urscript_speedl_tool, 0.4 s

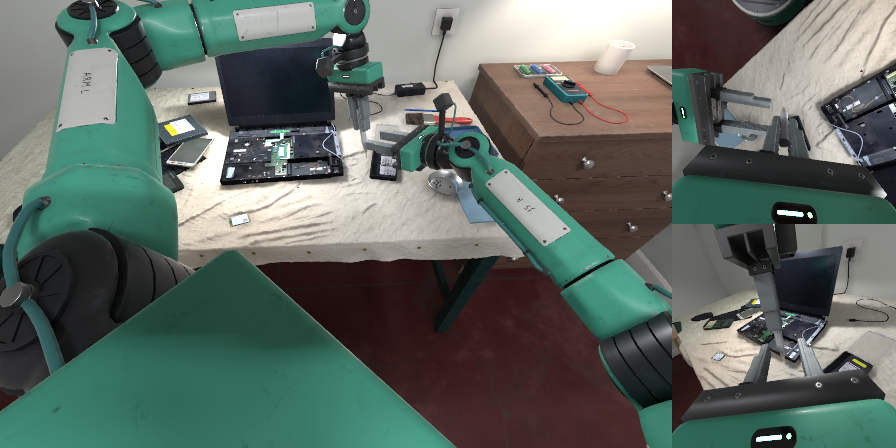R 93 398 583, -72 26 64, 67 0 75, 40. L 55 373 606, 19 97 -17, -72 26 65, 12. Camera 575, 0 76 65, 100 0 0

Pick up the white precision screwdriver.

speedl(in_tool([0.000, -0.001, -0.097, 0.00, 0.00, 0.00]), a=5) # right
rq_move(161) # right
speedl(in_tool([0.080, 0.196, -0.032, -0.19, -0.01, -0.03]), a=5) # left
rq_move(254) # left
